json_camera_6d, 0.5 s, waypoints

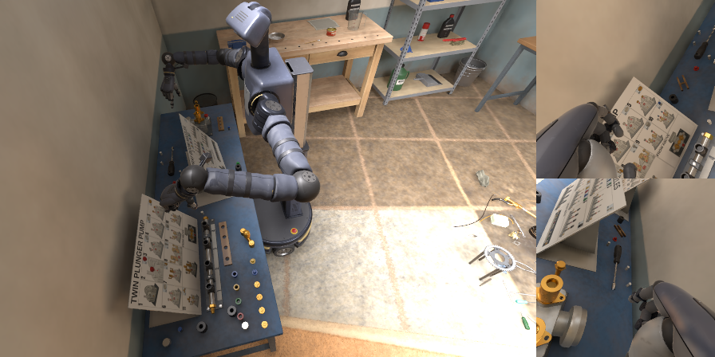R -546 -461 1509, 4 62 78, -14 78 -61, 71, tips 15 -12 123, 15 105 124, 6 44 75, -10 40 66, -21 39 59. L -283 92 851, 3 63 77, 96 19 -20, 23, tips 17 -21 106, 16 -73 108, 6 -44 74, -10 -40 66, -21 -39 60. Base. Camera 1860, -4 -63 -77
{"right": {"position": [-0.546, -0.461, 1.509], "rotation": [0.990, 0.085, -0.115, -0.138, 0.781, -0.610], "gripper": 0.071, "thumb": [0.015, -0.012, 0.123], "index": [0.015, 0.105, 0.124], "middle": [0.006, 0.044, 0.075], "ring": [-0.010, 0.040, 0.066], "little": [-0.021, 0.039, 0.059]}, "left": {"position": [-0.283, 0.092, 0.851], "rotation": [0.274, -0.750, 0.602, 0.961, 0.193, -0.197], "gripper": 0.023, "thumb": [0.017, -0.021, 0.106], "index": [0.016, -0.073, 0.108], "middle": [0.006, -0.044, 0.074], "ring": [-0.010, -0.040, 0.066], "little": [-0.021, -0.039, 0.060]}, "base": [0.000, 0.000, 0.000]}

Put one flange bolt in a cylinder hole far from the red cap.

{"right": {"position": [-0.498, -0.452, 1.492], "rotation": [0.951, 0.151, -0.268, -0.289, 0.738, -0.609], "gripper": 0.037, "thumb": [0.016, 0.014, 0.109], "index": [0.015, 0.084, 0.116], "middle": [0.006, 0.044, 0.075], "ring": [-0.010, 0.040, 0.066], "little": [-0.022, 0.039, 0.059]}, "left": {"position": [-0.283, 0.092, 0.851], "rotation": [0.274, -0.750, 0.602, 0.961, 0.193, -0.197], "gripper": 0.023, "thumb": [0.017, -0.021, 0.106], "index": [0.016, -0.073, 0.108], "middle": [0.006, -0.044, 0.074], "ring": [-0.010, -0.040, 0.066], "little": [-0.021, -0.039, 0.060]}, "base": [0.000, 0.000, 0.001]}
